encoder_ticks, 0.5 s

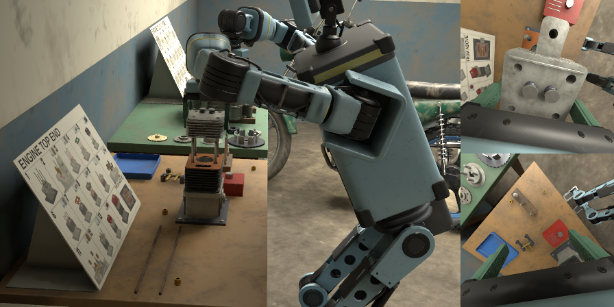R joints 146 69 -98 122 110 -102 -6, 391 -328 316, 0 0 -100, -86 51 0, 110. L joints 133 20 -91 104 -73 91 -7, 435 37 281, 0 1 -100, -100 0 0, 100. Torso joints 411. Base. Camera 292 1693 760, 4 -95 -32, -100 -6 3
3711,2834,936,3432,3298,890,1985,110,3565,2275,1007,3227,1213,3082,1974,100,411,0,0,2048

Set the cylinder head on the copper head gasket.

3708,2836,934,3434,3296,893,1985,110,3550,2207,995,3171,1197,3061,1982,80,413,0,0,2048
